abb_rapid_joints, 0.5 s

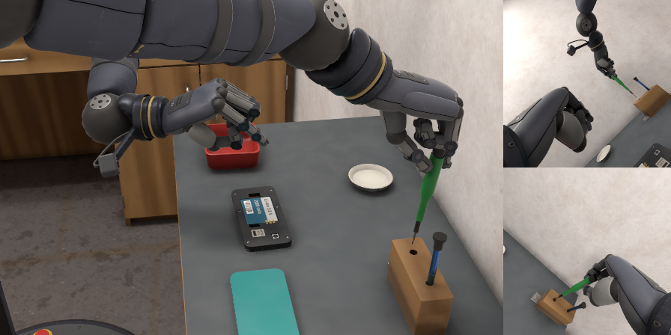R joints 75 48 -98 88 35 -34 52, 660 -233 1077, 23 -5 -97, 93 32 20, 0, tips 13 47 120, 16 71 127, 6 45 63, -10 43 56, -21 38 54. L joints 23 5 -89 79 -76 -80 97, 464 -91 1016, 87 1 -49, -49 17 -86, 0, tips 21 -44 81, 17 -48 124, 6 -44 74, -10 -40 66, -23 -38 60. Torso joints 920. Base. Camera 509 -868 1489, -6 83 -56, 100 7 -1
T_ROB_R: MoveAbsJ [74.6,47.7,-98.1,88.4,35.0,-34.2,52.2], vmax, fine, tool0;
T_ROB_R: g_MoveTo 0.0;
T_ROB_R: Set_thumb [13.1,47.1,120.5];
T_ROB_R: Set_index [15.9,70.9,127.4];
T_ROB_R: Set_middle [6.4,45.0,62.7];
T_ROB_R: Set_ring [-10.4,42.6,56.1];
T_ROB_R: Set_little [-21.3,37.9,54.1];
T_ROB_L: MoveAbsJ [23.0,4.6,-88.8,79.1,-76.3,-79.9,96.7], vmax, fine, tool0;
T_ROB_L: g_MoveTo 0.0;
T_ROB_L: Set_thumb [21.1,-44.0,80.6];
T_ROB_L: Set_index [17.2,-47.9,124.4];
T_ROB_L: Set_middle [6.1,-43.7,74.1];
T_ROB_L: Set_ring [-10.2,-40.4,66.4];
T_ROB_L: Set_little [-22.6,-38.3,60.1];
Set_torso [920.3];
Set_base [0.0,0.0,0.0];

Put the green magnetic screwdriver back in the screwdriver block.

T_ROB_R: MoveAbsJ [72.9,46.8,-97.9,86.0,33.9,-32.6,52.3], vmax, fine, tool0;
T_ROB_R: Set_thumb [15.9,60.6,113.7];
T_ROB_R: Set_index [17.0,57.1,125.0];
T_ROB_R: Set_middle [6.4,44.3,63.3];
T_ROB_R: Set_ring [-10.6,42.8,55.6];
T_ROB_R: Set_little [-20.6,37.9,54.3];
T_ROB_L: Set_thumb [21.1,-43.9,80.6];
T_ROB_L: Set_index [16.8,-47.8,125.0];
T_ROB_L: Set_middle [5.9,-43.9,74.8];
T_ROB_L: Set_ring [-9.9,-40.3,66.1];
T_ROB_L: Set_little [-22.6,-38.4,60.0];
Set_base [0.2,-0.1,0.0];
